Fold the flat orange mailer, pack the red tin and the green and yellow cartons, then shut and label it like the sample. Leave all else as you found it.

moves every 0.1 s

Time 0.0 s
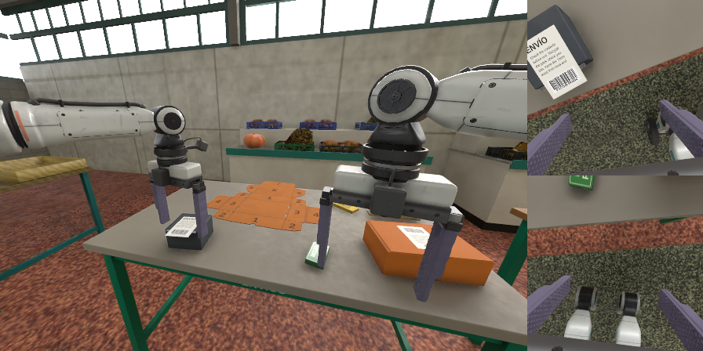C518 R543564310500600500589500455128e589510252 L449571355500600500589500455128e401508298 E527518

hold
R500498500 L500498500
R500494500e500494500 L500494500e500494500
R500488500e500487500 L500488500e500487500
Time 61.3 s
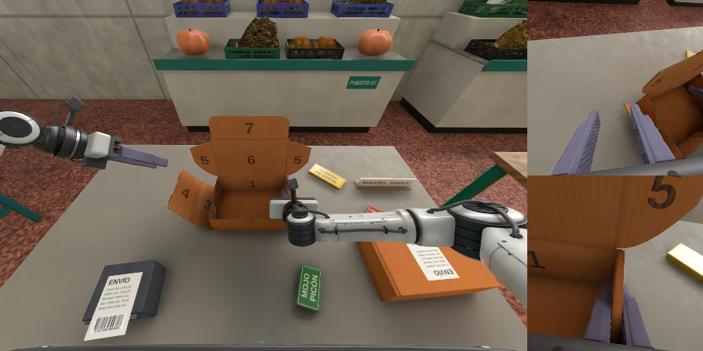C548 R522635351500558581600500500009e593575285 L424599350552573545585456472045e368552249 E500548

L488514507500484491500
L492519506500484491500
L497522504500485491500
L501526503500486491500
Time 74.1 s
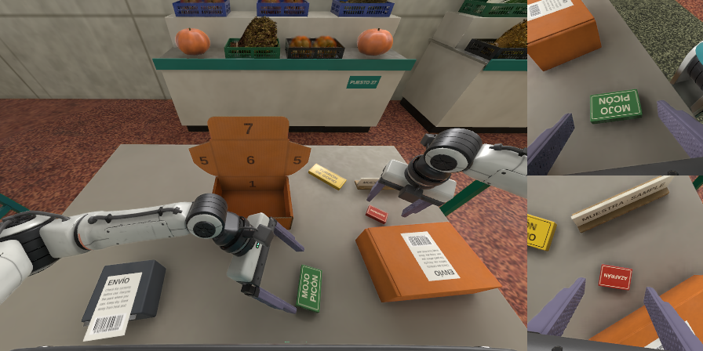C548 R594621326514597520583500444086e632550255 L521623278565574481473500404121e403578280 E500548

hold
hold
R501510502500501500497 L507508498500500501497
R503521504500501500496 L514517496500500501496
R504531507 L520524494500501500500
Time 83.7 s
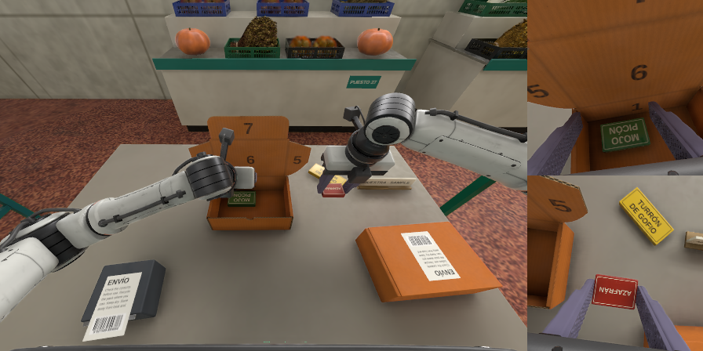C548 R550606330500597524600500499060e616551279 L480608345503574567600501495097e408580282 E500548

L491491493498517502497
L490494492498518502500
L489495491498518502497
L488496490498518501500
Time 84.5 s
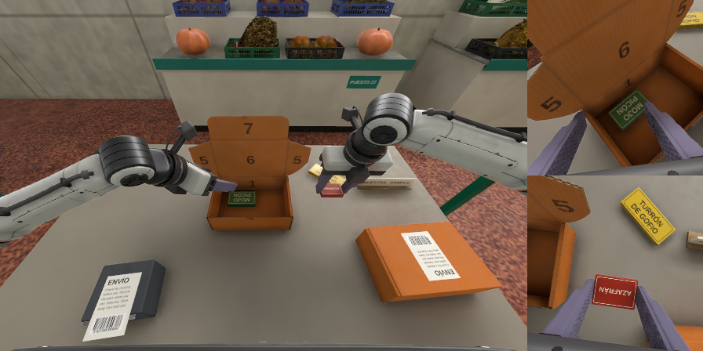C548 R548606330500597524600501499060e614551280 L470603337532579553583504444085e383567268 E500548

R459502497500499499500 L486495489498517502497
R449503497 L486496490498517502500
R446503496 L486496489498518501497
R445503496e456503523 L486495489498518501500
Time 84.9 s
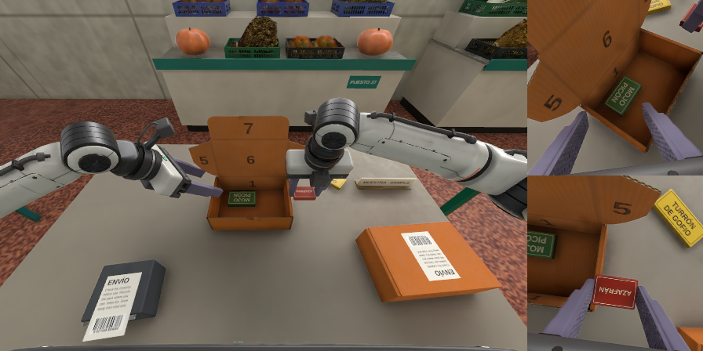C548 R527608328501597524600499500060e598554291 L464601332542581540564504424079e376560261 E500548

R445503495e454501520 L486495489499517502497
R445503495500499501500e452502516 L486496488499517502500
R445503496e452503512 L486496488498518502497
R446504497e450501509 L485496488498518502500
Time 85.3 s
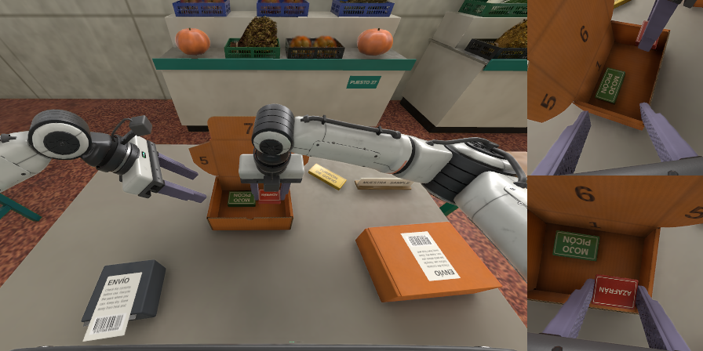C548 R503609326500597524600499500060e576555299 L458599327549583526542504409073e372556256 E500548

R448508499 L485496488498518502497
R452512502 L485496488498518502500
R469517507 L485495488498518502497
R488520511 L485495489498517502500
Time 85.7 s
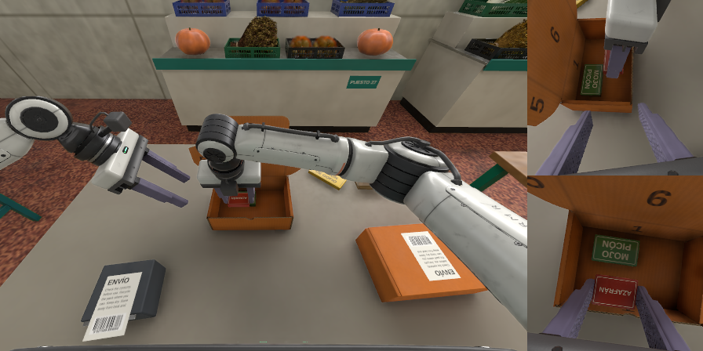C548 R483614327501597524600499500060e557556300 L451597321552585510515502401067e372554256 E500548

R498514508 L488497491499513502497
L492498493499510501500e500496502
hold
L499499499
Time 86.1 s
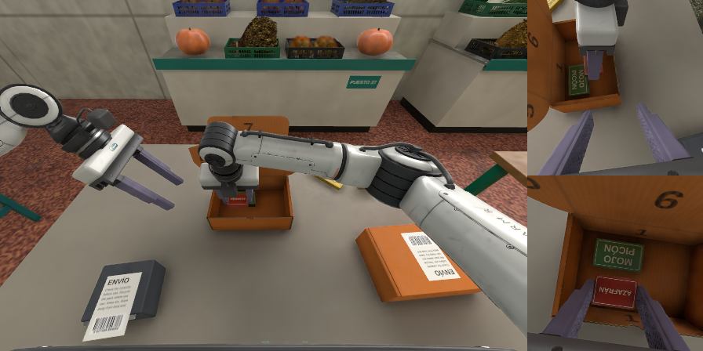C548 R483618329500597524600500501060e556558300 L447596318552586500500500400064e372553257 E500548

L500500500500500500500
hold
hold
R500511501
R500523501
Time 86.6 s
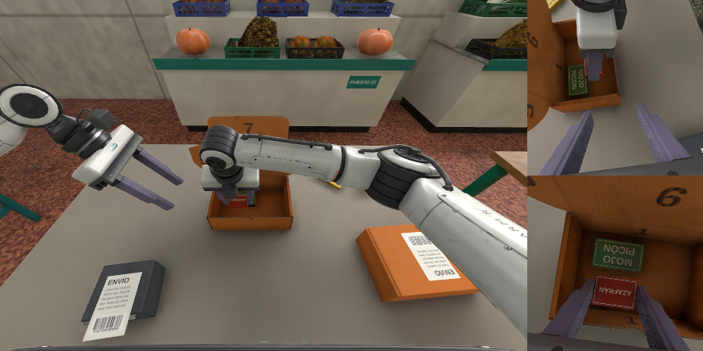C548 R483621330500597524600500500060e556559299 L447595318552586500500500400064e372553257 E500548

R499535501500499500500
R499539502e498515495
R500534501
R500524501501500500510
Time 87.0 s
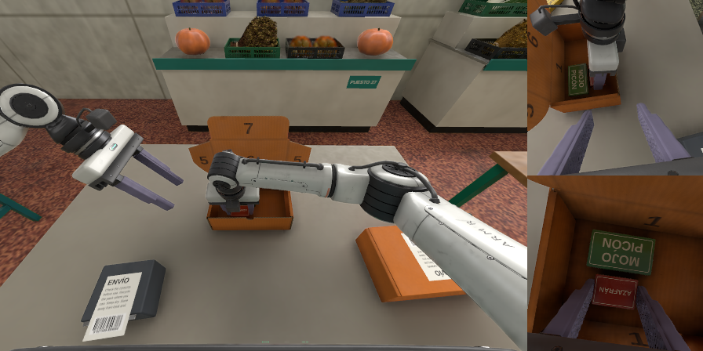C548 R483636330500597524600500501060e556565297 L447595318552586500500500400064e372553256 E500548

R500512500
hold
R500500500
hold
hold
R500500500
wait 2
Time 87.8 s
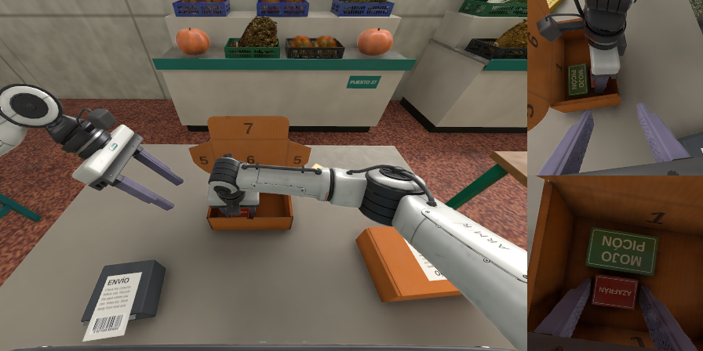C548 R482638330500597525600500501070e555567297 L447595318552586500500500400064e372553256 E500548

R500487500
R500473500
R500459500
R501451500500500500509e503476508
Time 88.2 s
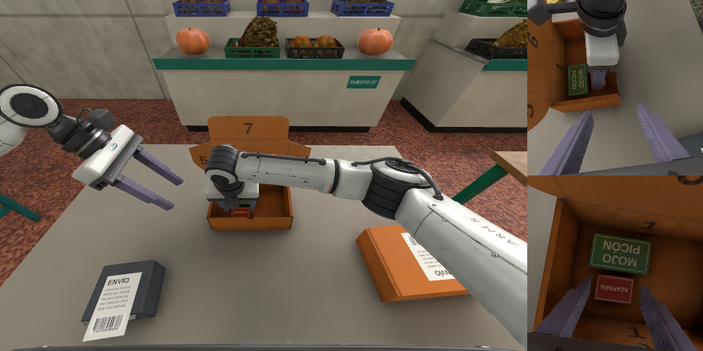C548 R482627330500597525600500501070e556562298 L447595318552586500500500400064e372553256 E500548

R508450499500499500500e509474508
R518456497499496500500
R533473495499492500500
R546489493500489499500
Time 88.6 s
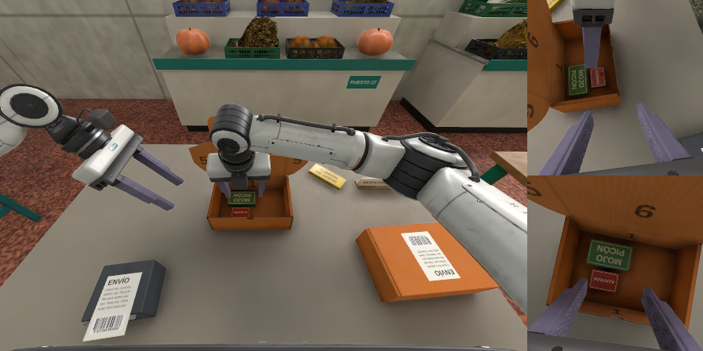C548 R491609329498597524600500508079e566554301 L447596318552586500500500400064e372553256 E500548

R552498492500488499500
R553501492499488500500
R553502495499487500500e557498482
R552503501500487499500e553495479
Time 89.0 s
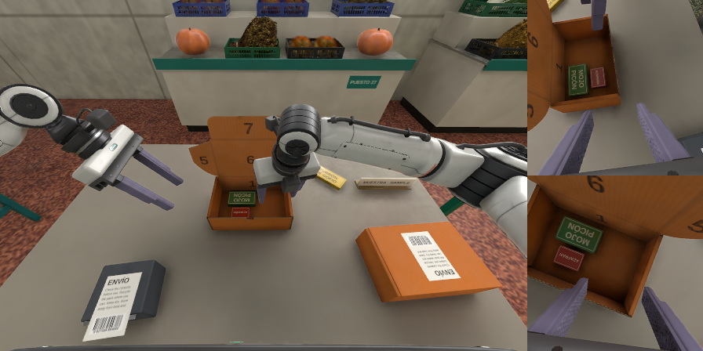C548 R514608326493597524596500527079e591554295 L447595318552586500500500400064e372553256 E500548

R550505510500487499500
R546507520499487499500
R542509529499487499500
R538509536500487500500
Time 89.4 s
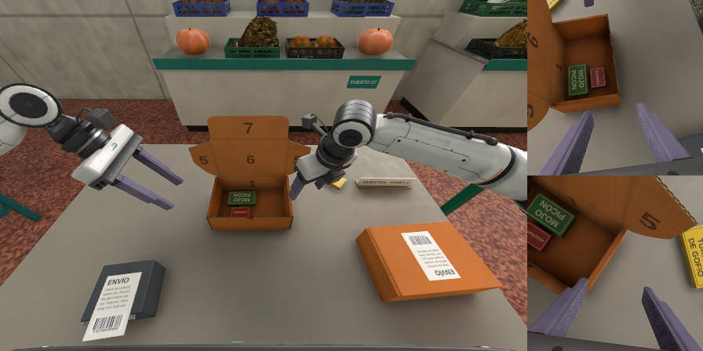C548 R534611334489597521589500546079e608553285 L447595318552586500500500400064e372553256 E500548

R536509539500488500500
R535510539500488499500
R535510538501488499500
R534510538501488500500
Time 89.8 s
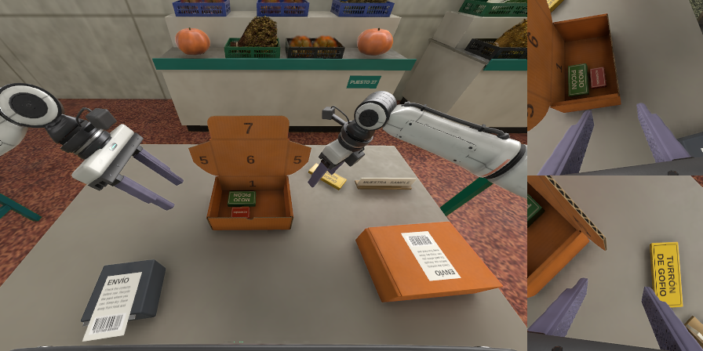C548 R550615351485597519579500561079e611553283 L447595318552586500500500400064e372553256 E500548

R535510539501488500500
R533510537501488499500
R526508530501490499500e487498510
R519505522501493499500e488496510
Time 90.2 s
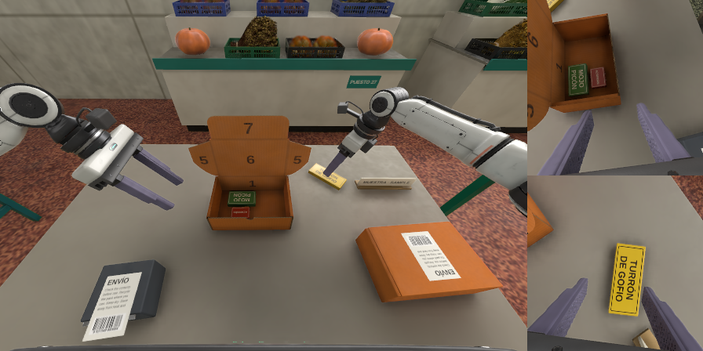C548 R564620366482597516567501574079e606553287 L447595318552586500500500400064e372553256 E500548

R510502512501496499500
hold
hold
hold
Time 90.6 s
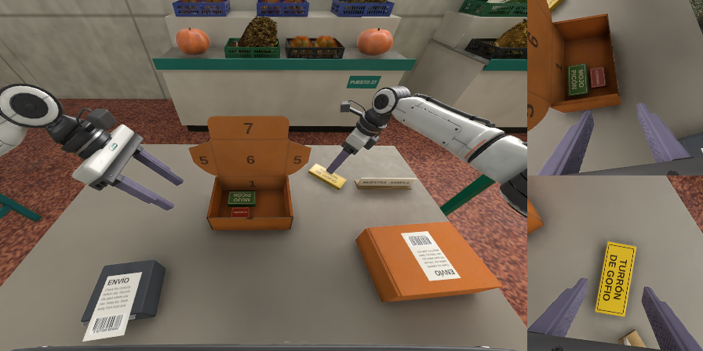C548 R566620369482597516565500576079e604553288 L447595318552586500500500400064e372553256 E500548

R499510501500501500497
R497521502500502500496
R495531504500502500500
R494536505500502500500
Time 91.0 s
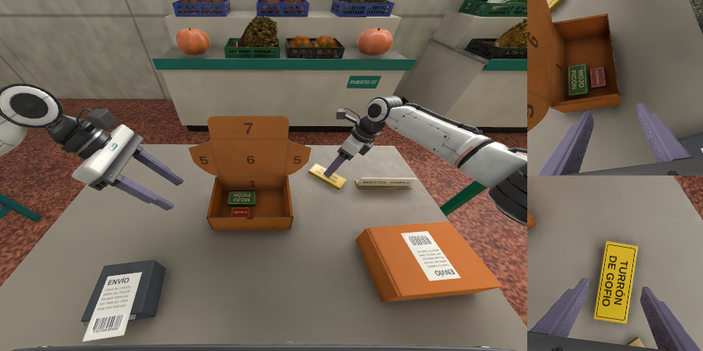C548 R565628370482597516566500575075e602556289 L447595318552586500500500400064e372553257 E500548

R494532505500501500497
R496523504
R498511502501500500497
hold
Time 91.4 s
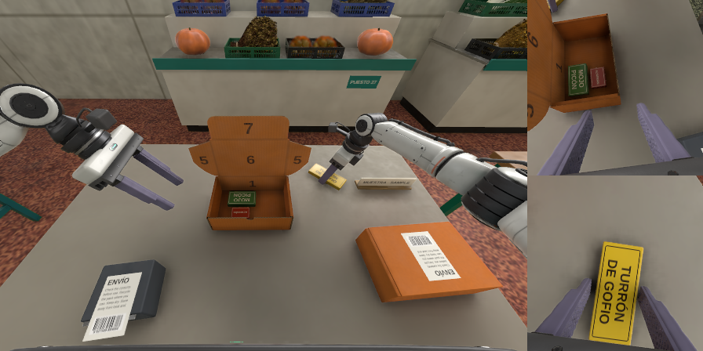C548 R563639372482597516567500574069e597561290 L447595318552586500500500400064e372553256 E500548

hold
R500500500500500500497
hold
R499500500500500500497
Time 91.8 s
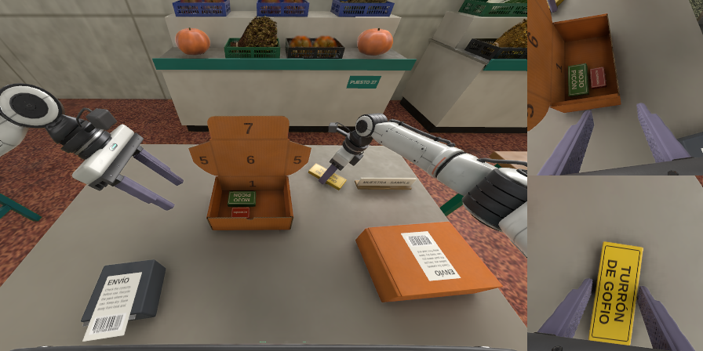C548 R564639372482597516567500574066e597561290 L447595318552586500500500400064e372553256 E500548

hold
R500500500500500500497
hold
R500500500500500500497
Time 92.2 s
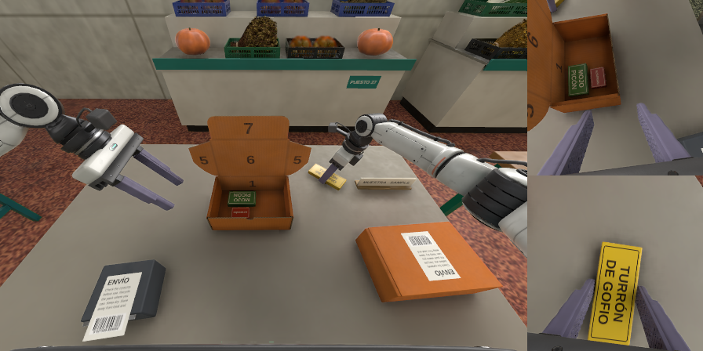C548 R563639372482597516567500574060e597561290 L447595318552586500500500400064e372553256 E500548

hold
R500500500500500500497
hold
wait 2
R500488500
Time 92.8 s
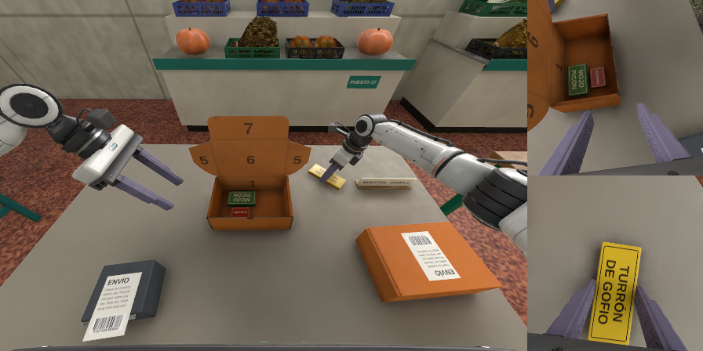C548 R563639372482597516567500574056e597561290 L447595318552586500500500400064e372553256 E500548

R500474498500500500496
R500462491500502500509e518483495
R501458480499505501500e528480487
R502465466499508501497
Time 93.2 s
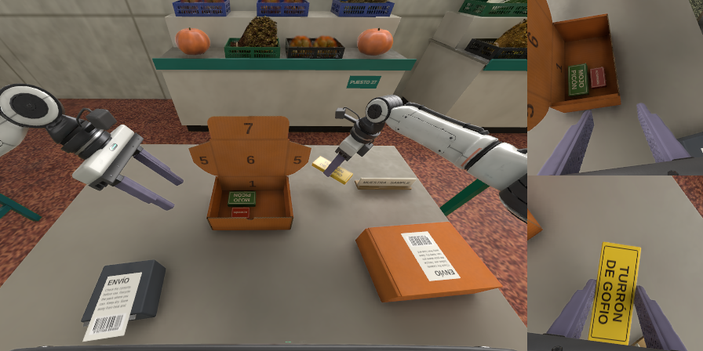C548 R564622366483597518571500571055e605555287 L447596318552586500500500400064e372553256 E500548

R503476455500511500496
R503483450500512500509
R501484450499512501509
R496484451498513501500
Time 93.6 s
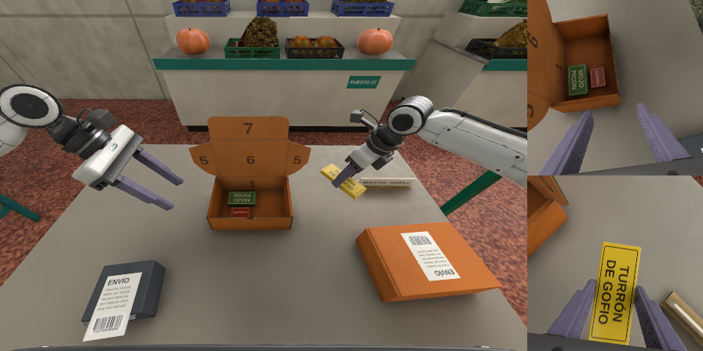C548 R564615344487597521583499556055e620552274 L447596318552586500500500400064e372553256 E500548

R488484454498515501500
R473488466499515500500
R458493480499515500500e484501520
R450497492499514500509e472503532
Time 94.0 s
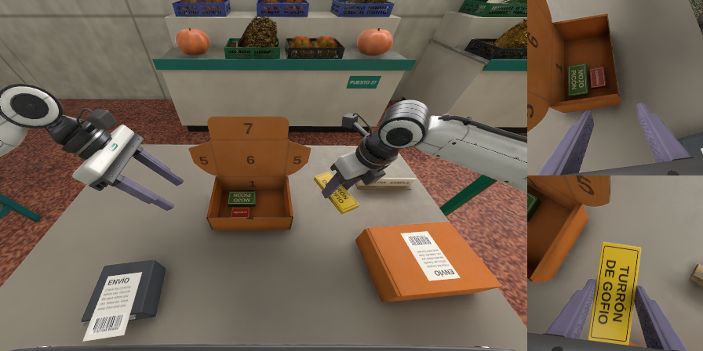C548 R551610332492597523593500536056e621551274 L447596318552586500500500400064e372553256 E500548

R448499499500513500500e463505536
R447500501500512501500e459507534
R447499503500512501500e455505532
R448499503500512501500e452503529
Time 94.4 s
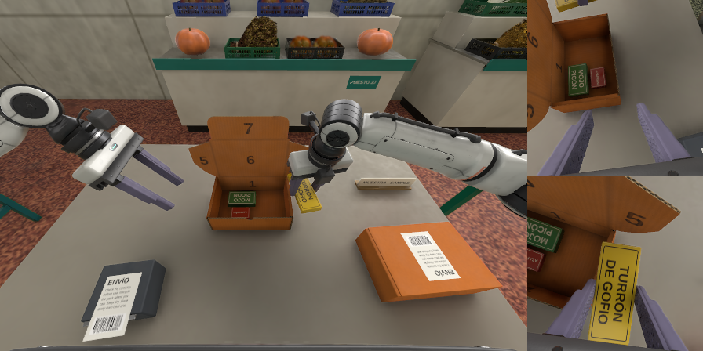C548 R527610333496597523598500518056e603553289 L447596318551586500500500400064e372553256 E500548

R449500502500511501500e452503524
R451505505501511501500e450503520
R455510508501511501500
R472515511
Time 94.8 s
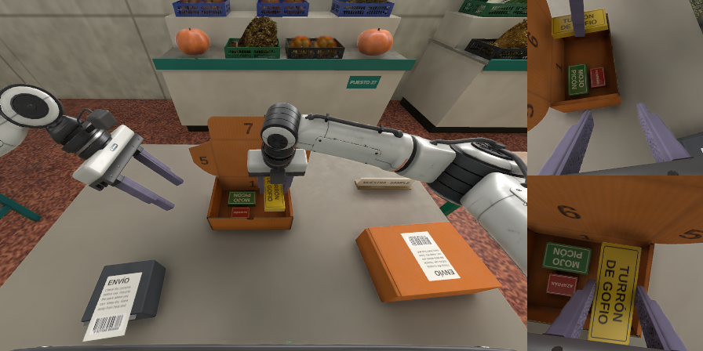C548 R507613335500597524600500501056e581555298 L447596318551586500500500400064e372553256 E500548

R489518511500502501500
R499513507
hold
hold
R500499500
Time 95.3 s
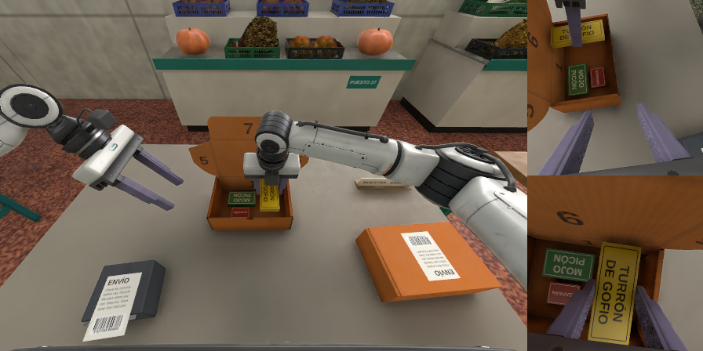C548 R506618338499597524600501501056e578557298 L447596318552586500500500400064e372553256 E500548

R500501501
R500511500500500499500
R500523499
R500534499
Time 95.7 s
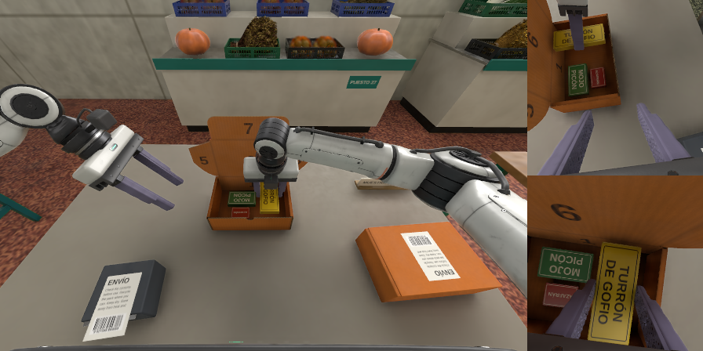C548 R506623338500597524600500501056e577560298 L447596318552586500500500400064e372553256 E500548

R500539500501500500500
R500534500
R500524500500500500510
R500512499500500500500
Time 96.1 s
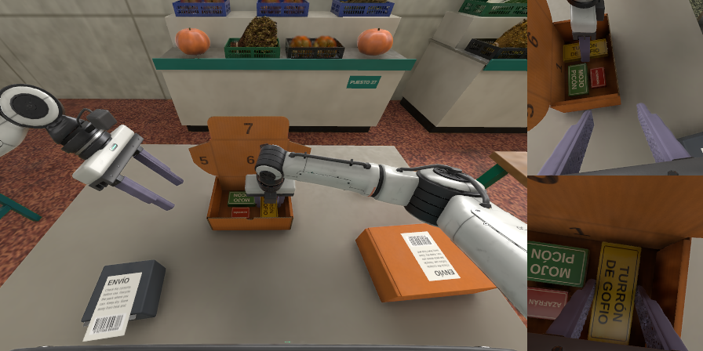C548 R506638338500597524600499500056e576567295 L447596318552586500500500400064e372553256 E500548

hold
hold
hold
hold
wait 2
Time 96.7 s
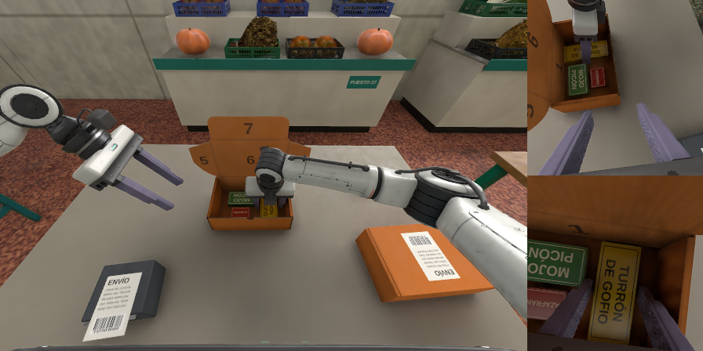C548 R506638338500597525600499500066e576567295 L447596318552586500500500400064e372553256 E500548

R500488500e501490504 L494502511
R500474500e502484506 L488504523
R500460501 L483505534
R500452500500500500513 L479506541
